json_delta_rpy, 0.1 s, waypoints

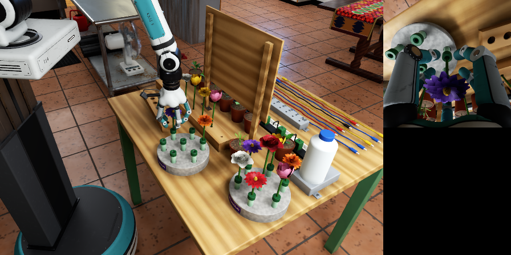R 533 44 931, 0 1 -100, 69 72 1, 49, tips 0 -33 146, 31 -10 147, 19 26 147, -19 26 146, -31 -10 146. Base. Camera 669 -820 1578, -6 79 -61, 100 8 1

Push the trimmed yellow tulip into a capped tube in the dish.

{"arm": {"position": {"x": 0.1, "y": -0.1, "z": 7.2}, "rotation": {"roll": -0.5, "pitch": 0.3, "yaw": 0.0}, "grip": 0.44, "thumb": {"thumb_x": 0.0, "thumb_y": -11.0, "thumb_z": 0.0}, "index": {"index_x": 11.4, "index_y": -3.5, "index_z": -0.1}, "middle": {"middle_x": 6.8, "middle_y": 10.5, "middle_z": -0.1}, "ring": {"ring_x": -6.6, "ring_y": 10.2, "ring_z": 0.0}, "little": {"little_x": -11.4, "little_y": -3.6, "little_z": 0.0}}, "base": {"forward": 0.5, "left": -0.4, "turn_left": 0.0}}
